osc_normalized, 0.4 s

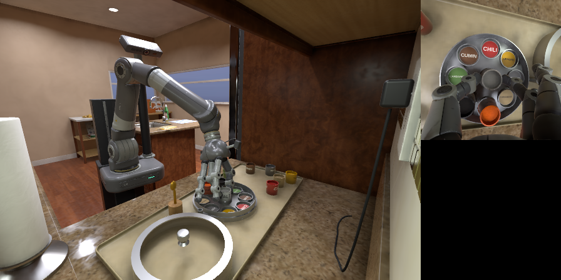R 620 188 50, 43 -7 -90, 26 -95 19, 41, tips 0 -32 176, 30 94 176, 0 32 178, -30 105 172. Camera 1065 -210 371, -77 59 -24, 61 79 -1

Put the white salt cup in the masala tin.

[0.009, 0.056, 0.183, 0.010, -0.009, 0.021, 0.35, 0.000, -0.030, 0.002, 0.000, 0.029, -0.013, 0.000, 0.029, 0.003, 0.000, 0.012, -0.012]
